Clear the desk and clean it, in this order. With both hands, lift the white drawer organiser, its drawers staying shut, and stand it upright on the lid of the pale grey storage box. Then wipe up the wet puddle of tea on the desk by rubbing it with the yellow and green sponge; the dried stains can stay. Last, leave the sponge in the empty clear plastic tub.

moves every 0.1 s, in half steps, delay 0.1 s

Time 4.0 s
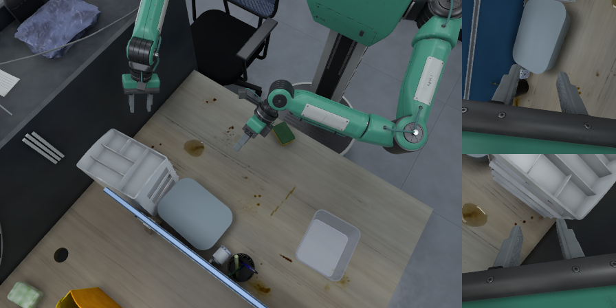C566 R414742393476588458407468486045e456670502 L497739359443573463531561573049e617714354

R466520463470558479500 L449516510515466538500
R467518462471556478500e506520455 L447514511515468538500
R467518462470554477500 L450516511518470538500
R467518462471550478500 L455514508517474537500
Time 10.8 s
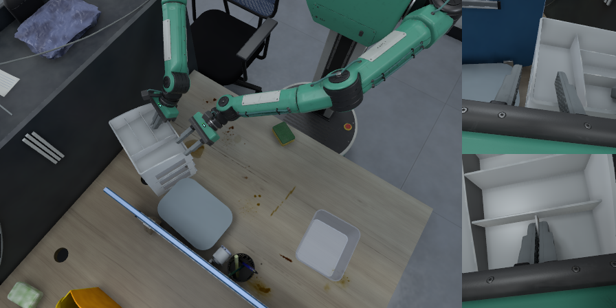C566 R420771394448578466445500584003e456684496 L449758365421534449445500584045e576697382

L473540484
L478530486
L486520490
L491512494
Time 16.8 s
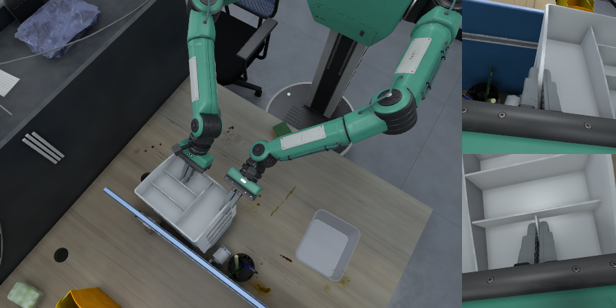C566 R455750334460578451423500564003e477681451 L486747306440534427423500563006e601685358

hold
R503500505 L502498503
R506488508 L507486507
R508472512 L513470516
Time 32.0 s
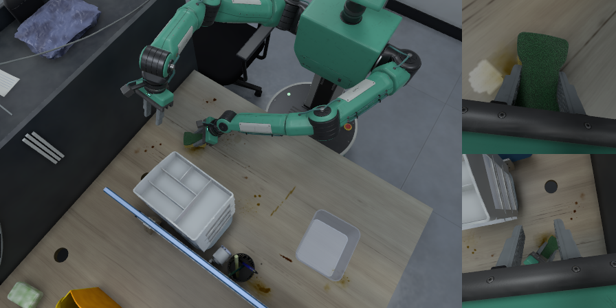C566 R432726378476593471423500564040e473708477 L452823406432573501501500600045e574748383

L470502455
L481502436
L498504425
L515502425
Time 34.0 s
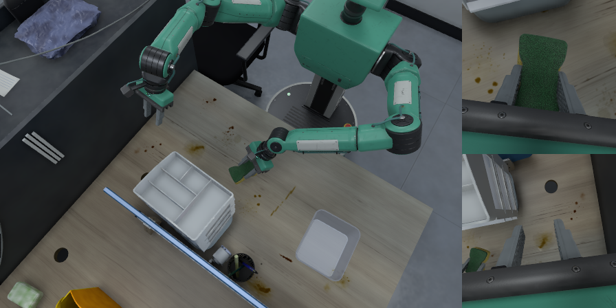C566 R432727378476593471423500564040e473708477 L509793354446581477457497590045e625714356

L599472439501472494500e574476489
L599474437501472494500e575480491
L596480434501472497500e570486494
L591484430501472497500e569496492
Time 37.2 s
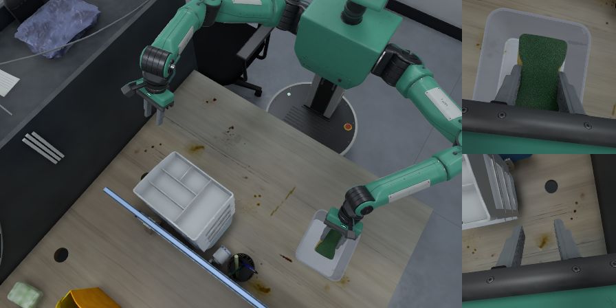C566 R433727378476593471423500564040e473708477 L576793288472585455415500552045e677728349

L497574485509500496500
L500576493505500497500e471530488
L502578499e475526490
L498572501
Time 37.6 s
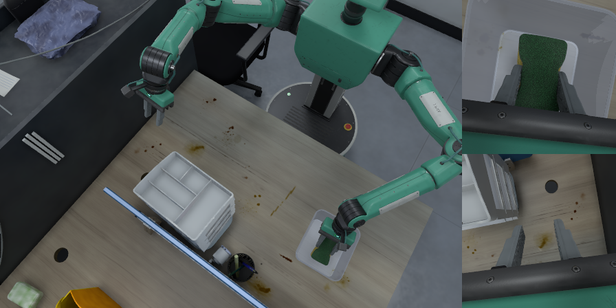C566 R433727378476593471423500564040e473708477 L576811284475588460415500553045e670735345

L501556502
L501536504
L501518502
L501514502
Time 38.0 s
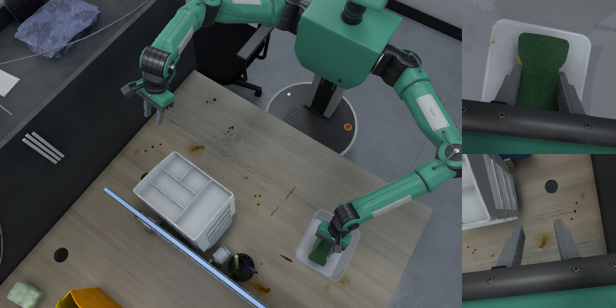C566 R433727378476593471423500564040e473708477 L576820285475588460415500552045e669738345

hold
hold
hold
L501500502500500500535
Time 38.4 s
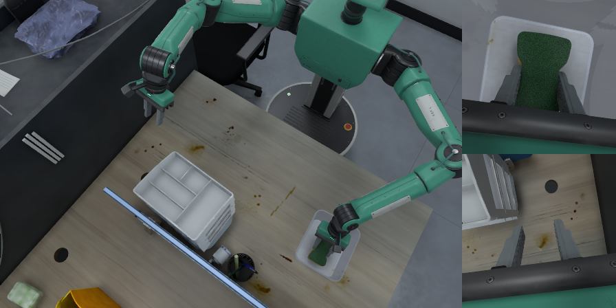C566 R433727378476593471423500564040e473708477 L576821284475588460415500552045e668739344

hold
hold
hold
L499496503
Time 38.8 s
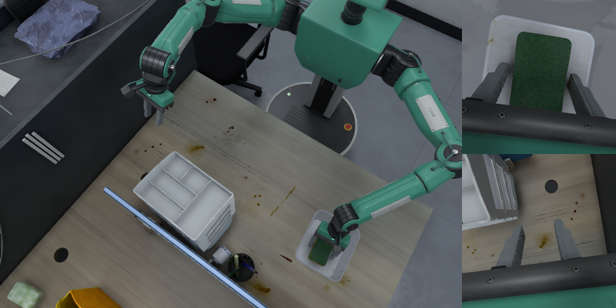C566 R433727378476593471423500564040e473708477 L576822284475588460415500552080e668739344

hold
L499486503
L501466502
L501438502
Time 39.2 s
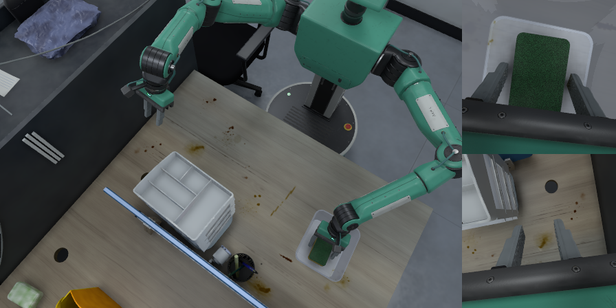C566 R433727378476593471423500564040e473708477 L576820284475588460415500552080e668739344

L502414503
L504400507e508460509
L508396512
L510396519
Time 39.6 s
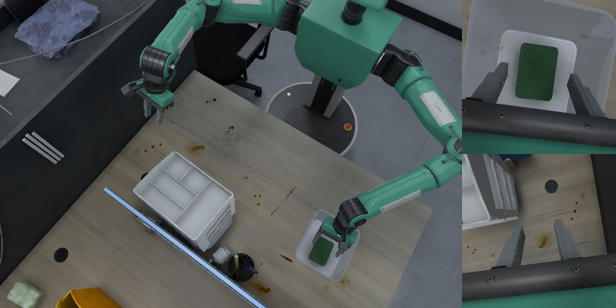C566 R433727378476593471423500564040e473708477 L576800286475588460415500552080e673730347

L514398524
L515412523
L513430520
L507456514e503480508
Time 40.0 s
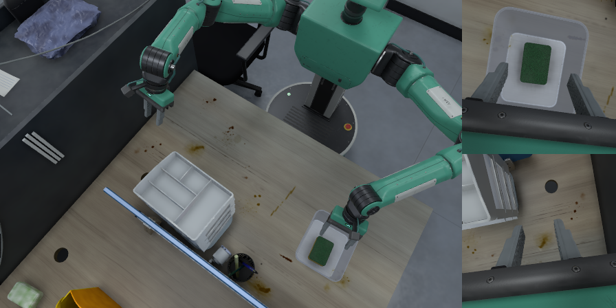C566 R433726378476593471423500564040e473708477 L579781290475588460415500553080e678724350

L503482508
hold
hold
L501498502
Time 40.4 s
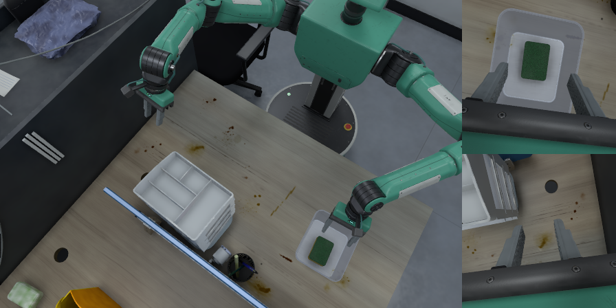C566 R433727378476593471423500564040e473709477 L579779291475588460415500553080e679723351

hold
hold
L501496502
hold
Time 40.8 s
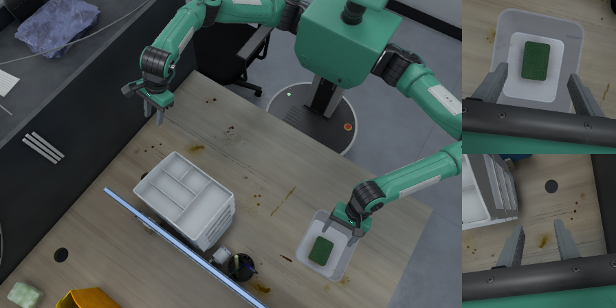C566 R433727378476593471423500564040e473709477 L580779291475588460415500553080e679723350

hold
hold
hold
hold
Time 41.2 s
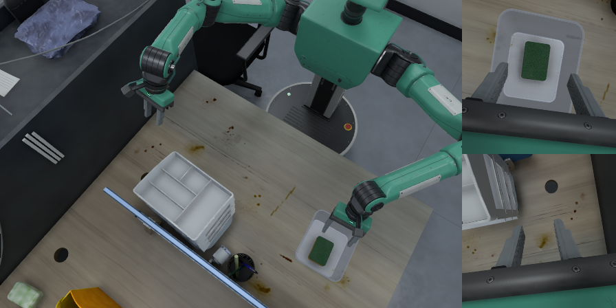C566 R433727378476593471423500564040e473709477 L580779291475588460415500553080e679723351

hold
hold
hold
hold
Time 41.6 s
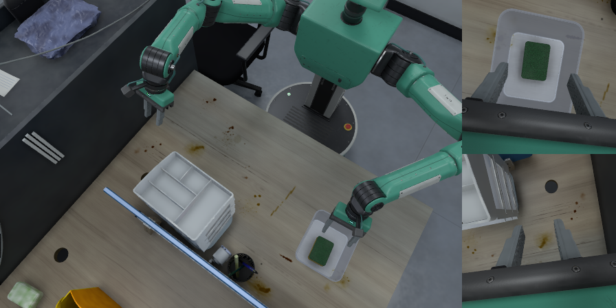C566 R433727378476593471423500564040e473709477 L580779291475588460415500553080e679723351

hold
hold
hold
hold
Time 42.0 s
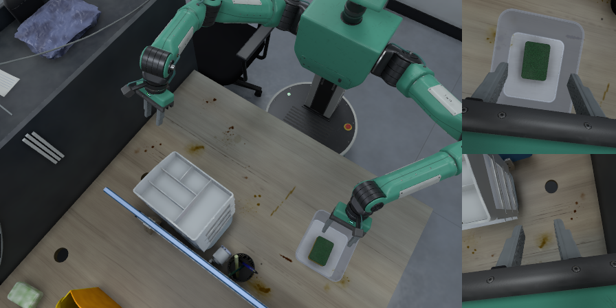C566 R433727378476593471423500564040e473709477 L580779291475588460415500553080e679723351

hold
hold
hold
hold
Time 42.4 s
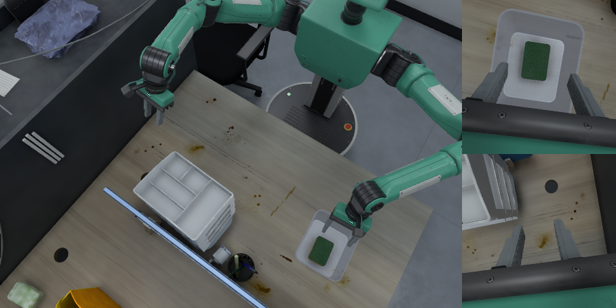C566 R433727378476593471423500564040e473709477 L580779291475588460415500553080e679723351

done
